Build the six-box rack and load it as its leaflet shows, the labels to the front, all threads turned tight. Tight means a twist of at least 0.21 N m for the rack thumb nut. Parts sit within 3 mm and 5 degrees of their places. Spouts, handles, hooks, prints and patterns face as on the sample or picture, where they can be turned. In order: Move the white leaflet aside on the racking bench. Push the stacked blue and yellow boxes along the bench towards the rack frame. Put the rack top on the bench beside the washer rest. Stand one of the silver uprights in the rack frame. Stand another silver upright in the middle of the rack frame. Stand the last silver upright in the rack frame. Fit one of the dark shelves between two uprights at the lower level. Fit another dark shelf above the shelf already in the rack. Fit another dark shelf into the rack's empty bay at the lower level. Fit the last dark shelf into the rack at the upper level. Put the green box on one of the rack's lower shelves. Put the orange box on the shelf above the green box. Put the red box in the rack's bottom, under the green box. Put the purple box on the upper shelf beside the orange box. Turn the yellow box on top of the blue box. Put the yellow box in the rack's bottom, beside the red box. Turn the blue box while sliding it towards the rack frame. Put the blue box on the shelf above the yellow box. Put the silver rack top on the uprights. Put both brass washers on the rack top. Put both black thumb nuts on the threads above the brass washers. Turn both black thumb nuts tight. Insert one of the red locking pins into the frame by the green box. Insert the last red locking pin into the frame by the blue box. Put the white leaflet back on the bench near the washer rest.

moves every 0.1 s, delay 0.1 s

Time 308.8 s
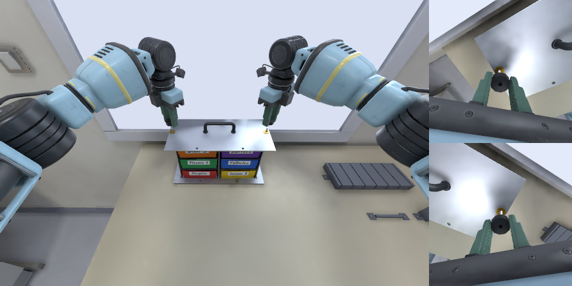C544 R542594367500600500578500563030e581549301 L458593368500600499576500435030e416551304 E500544

R500510500 L500509500
R500509500 L500507500
L500504500
hold
R500504500500499499500
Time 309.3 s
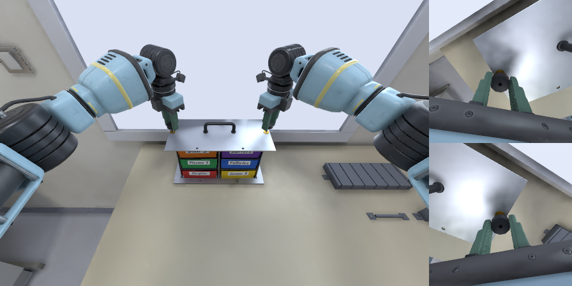C543 R542597367499600500578500563030e581551301 L458596368500600500576500435030e417553304 E500544

hold
R500504500500500500500
hold
R499503500
hold
R499502500
hold
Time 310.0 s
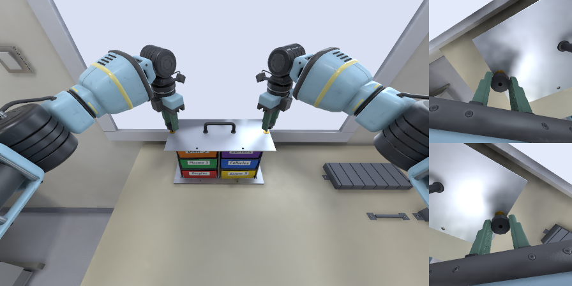C544 R542596367500600500577500563030e581551301 L458596368500600500576500435030e416553304 E500544

R500502499
R501502499
R501502500
R501502501
hold
R500502502
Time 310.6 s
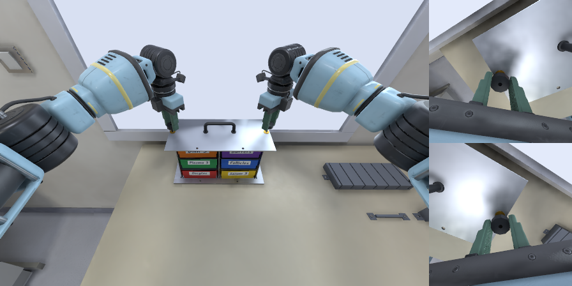C543 R542596367500600500577500564030e581551301 L458596368500600500576500435030e417553304 E500544

hold
R499502501
R500502500
R500502499
hold
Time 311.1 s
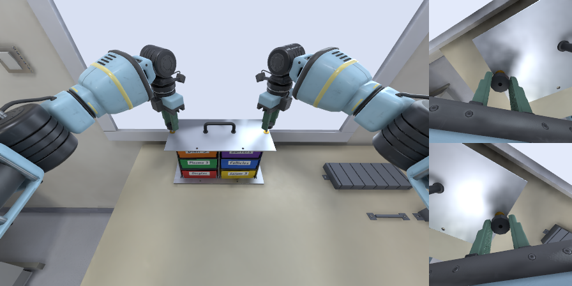C544 R542596367500600500577500563030e581551301 L458596368500600500576500435030e416553304 E500544

hold
R499502500
hold
R498502499
R499502498
hold
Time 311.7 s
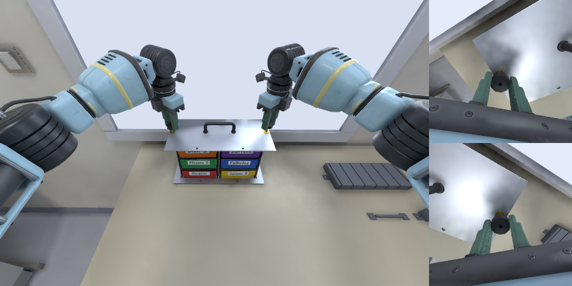C544 R542597367500600500577500564030e581551301 L458596368500600500576500435030e416553304 E500544

R502500499
hold
R503500500
hold
R503500501
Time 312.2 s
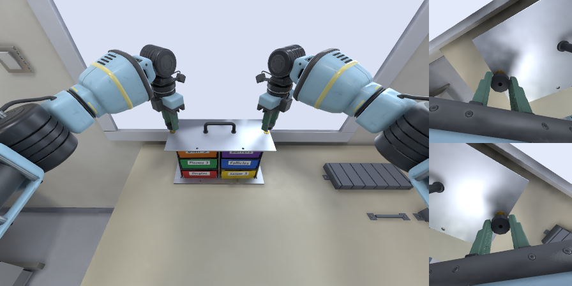C544 R542597367499600500577500564030e582551301 L458596368500600500576500435030e417553304 E500544

R503500502
R502500503
hold
R501500503
R500500502
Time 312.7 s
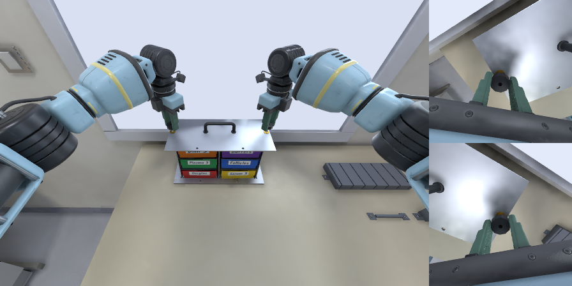C543 R542597367499600499577501564030e581551301 L458596368500600500576500435030e417553304 E500544

R499500502
R500500501
R501500500
R502500500
hold
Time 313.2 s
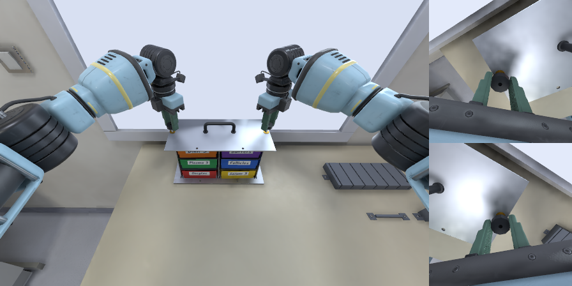C544 R542597367500600500577500564030e581551301 L458596368500600500576500435030e416553304 E500544

hold
R501503501 L500503500
R501507501 L500507500
R501509501 L500509500
R501509500 L500507500501501500500
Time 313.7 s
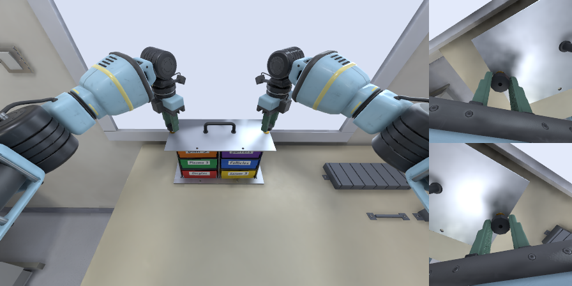C543 R542599367500600500577500564030e581552301 L458598368500600500576500435030e416554304 E500544

L500504500
L501502499500500500500
R502501501
hold
R502501501500504499500 L501502499500504500500
R502502501500523499500e500497500 L501502499500522500500
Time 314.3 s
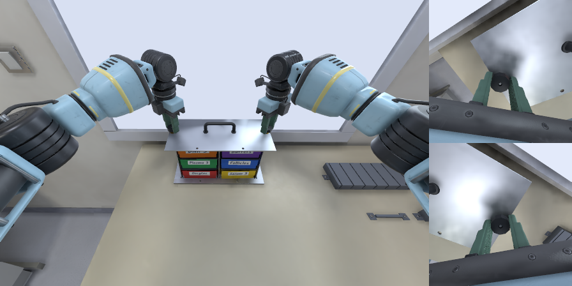C543 R542600367500600500578500563030e581553301 L458599368500600500575500434030e416555304 E500544

R502502501500544499500 L501502499499542500500
R502502501500554498500 L501502499499552500500
R502502501500556498500 L501502499500554500500e498496501
R502502501500557498500 L501502499499555501500
R502502501500557498500e499500500 L501502499499555501500
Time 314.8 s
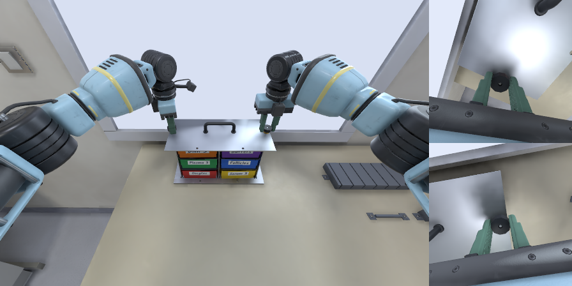C543 R542600367499600500599501485030e581554301 L458599368500600500505500400030e416553304 E500544

R502502501500556498500 L501502500499555500500
R502502501500556498500 L501502500499554500500
R501502501499557498500 L501502500500555500500
R501502501499556498500e497500501 L501502500499555500500
R501502501499556498500 L501502500499555501500
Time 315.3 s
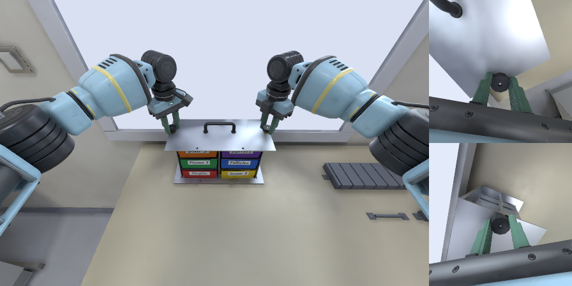C543 R542601367499600501537501407030e581554301 L458599368500600500418501443030e415553304 E500544

R502502502499557498500 L501502500500555501500
R502502502499556499500 L501502500500554501500e499496501
R502502502499552499500 L502502500499551501500
R502502502499533499500 L502502500500533501500
R502502502499513499500e498497501
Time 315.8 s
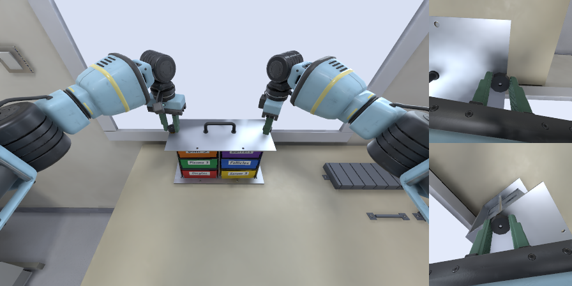C543 R542600367500600501444500417030e581556301 L457599367500600500406500533030e414552304 E500544

hold
hold
R501501501500500500500 L501500501500500500500
hold
hold
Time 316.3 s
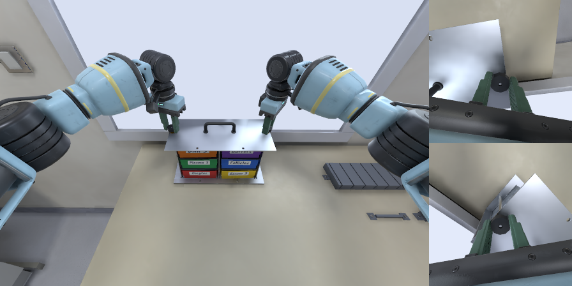C543 R542600367500600500440500420030e581555301 L457599367500600500407500537030e414552304 E500544

hold
R500500501
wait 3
R500500500500500500510 L500500500500500500510
hold
hold
R500501500
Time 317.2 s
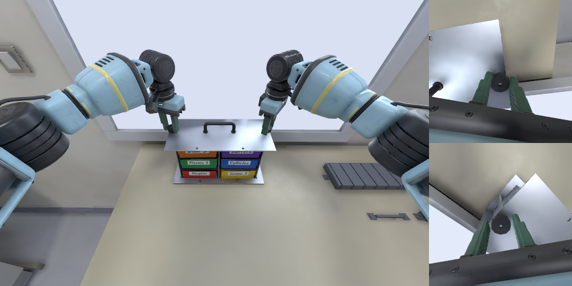C544 R542600367500600500440500420040e581555301 L457599367501600500407500537030e413552304 E500544

hold
hold
hold
R500501500500485500500 L502501501500485501500
R501501501499462500500 L504502502500462501500
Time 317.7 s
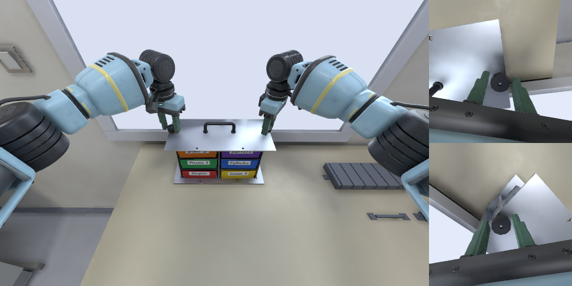C544 R542600367500600500447500415040e581555301 L457599367500600500404500529040e414552304 E500544

R501501502499447500500 L504502502500447500500
R500501501500443501500 L501501501500443500500
R500500500500442501500e501496500 L500500500500442500500e501499500
R501500500499442500500 L500500500501441500500
R501499501500442500500 L500499500501441500500
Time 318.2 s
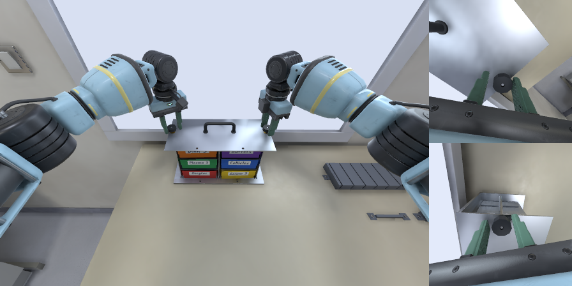C544 R542601367501600500546499411040e580554301 L458599368500600500427500432040e416553304 E500544

R499501500500441501500 L500501500500442500500
R500500500499441501500e502496500 L500500500500442500500e501500501
R500500500499442501500 L500500500500442500500
R500500500500442501500 L499500500500442500500
R500500500500442501500 L500500500500442500500
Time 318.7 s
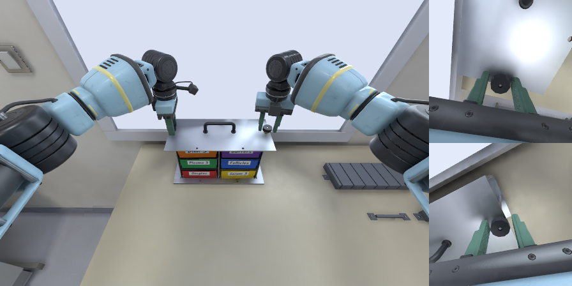C544 R542600367500600500600500500040e581553301 L458599368500600500526500403040e416554304 E500544

R500500500499442500500e500496500 L500501500500442501500e502501499
R500500500499442500500 L500500500500441501500
R500500500500442501500 L500500500501442500500
R500500500500442501500 L500501500501442500500
R500500500500442501500e500497500 L500500500501442500500e500501500
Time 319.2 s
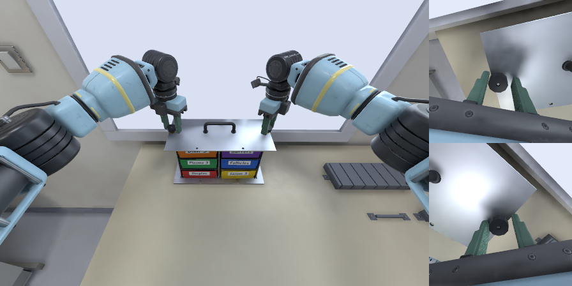C544 R542601367500600500546500589040e581552301 L458599368500600500598500478040e417556304 E500544

R500500500500442501500 L500499500500442500500
R500500500500442501500 L500500500500442500500
R500501500499442500500 L501501499500442500500
R500500500500442500500e500497501 L500500500501442500500e499502500
R500499500500441501500 L500500500501442500500
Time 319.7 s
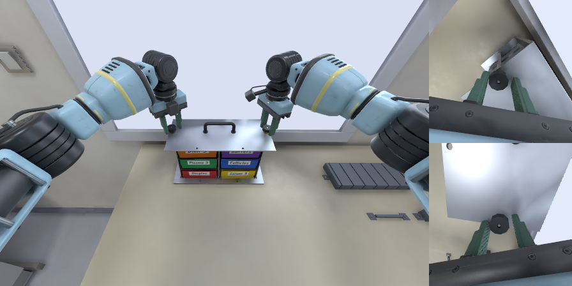C544 R542601367501600500443501582040e581551301 L458599368500600500565500576040e417557304 E500544

R500499500500441501500 L500500500501442500500
R500501500500442501500 L501500500500442500500e501502500
R500501500499442501500 L500500500500442500500
R500500500499443500460e499496500 L500500500500442501460
R499499500500457500500 L500500500501457501500
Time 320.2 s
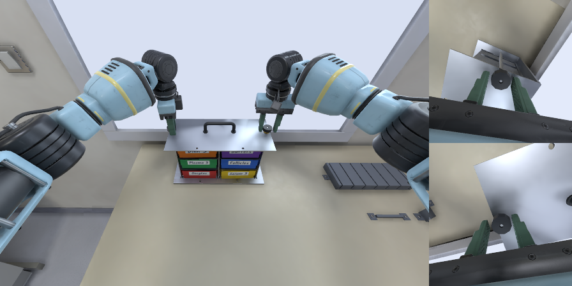C544 R542601367500600500401500488032e581551301 L458599368500600500463500593032e418559304 E500544

R502499500500480500500 L500500499500480500500
hold
hold
hold
hold
R502499500500516500500 L500500498500516500500
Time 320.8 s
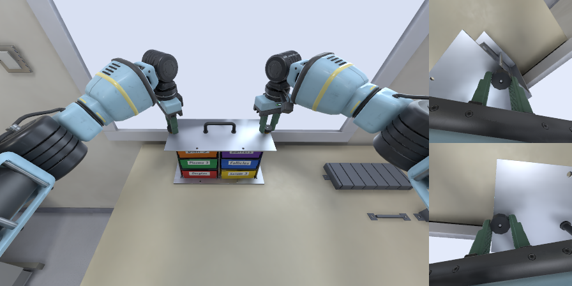C544 R542601367501600500405500470031e581550301 L458599368500600500447500585031e418559304 E500544

R502499500501539500500 L500500498500539500500
R502499500501555499500 L500500499499554500500
R502499500500559499500e500499500 L500500500499559500500e498494500
R501499500500559499500 L500500500499559500500
R501499500500559498500 L500500501499559500500
